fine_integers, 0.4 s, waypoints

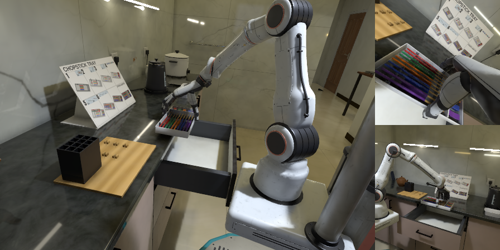R 538 -290 894, 1 0 -100, 98 21 1, 136, tips 22 -12 176, 30 157 171, 6 157 172, -18 156 170, -40 151 143. Base. Camera 162 647 1309, 31 -85 -42, -92 -37 9
53770,-29040,89385,19730,24350,60,13630,2168,-1201,17555,2984,15685,17091,599,15678,17243,-1803,15607,16966,-3994,15147,14304,0,0,0

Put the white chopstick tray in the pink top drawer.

47419,-31535,89708,19787,24429,-39,13268,2110,1295,17947,2985,14508,17449,602,15076,17330,-1740,15090,17124,-3978,15110,14320,15,-2,1
